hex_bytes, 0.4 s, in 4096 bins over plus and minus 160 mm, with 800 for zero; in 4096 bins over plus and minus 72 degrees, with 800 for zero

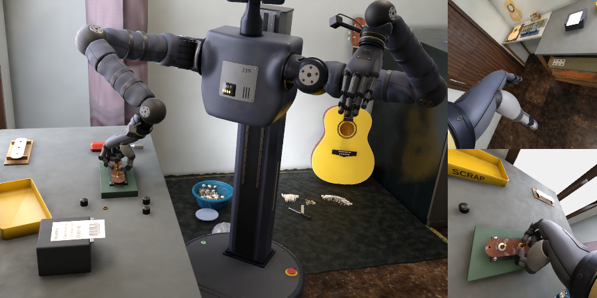R -269 704 1413, 0 100 0, -96 0 27, 6, tips 18 32 107, 18 63 108, 6 43 74, -10 40 66, -22 39 59. L 325 394 1217, 0 100 0, 45 0 89, 96, tips 15 12 123, 21 -106 124, 4 -106 125, -13 -107 122, -28 -104 102. Camera 740, 2 40 92, 100 -6 0

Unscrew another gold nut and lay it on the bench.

8028058018008007A2FDA8007C98038107CC804800800800800800800800800800800800800800800800000800800800800800800800800800800800800800800800
